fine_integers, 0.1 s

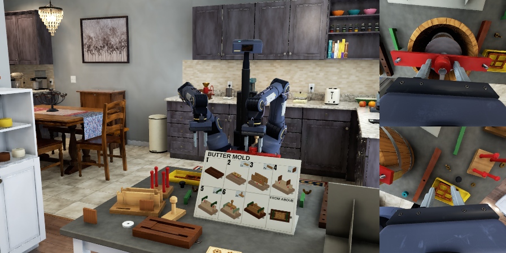R 553 -160 248, 0 1 -100, 40 -92 -1, 40. L 552 108 238, 0 0 -100, -16 -99 0, 56. Base. Camera 2261 248 669, -95 -26 -18, -26 97 0
55305,-16001,24802,-30661,-6448,20,3995,55153,10837,23826,31288,-2489,-48,5583,0,0,0

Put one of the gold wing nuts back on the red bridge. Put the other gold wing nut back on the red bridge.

55826,-16469,21380,-30453,-7361,48,3995,54965,11255,27810,31287,-2214,11,5583,6,3,0
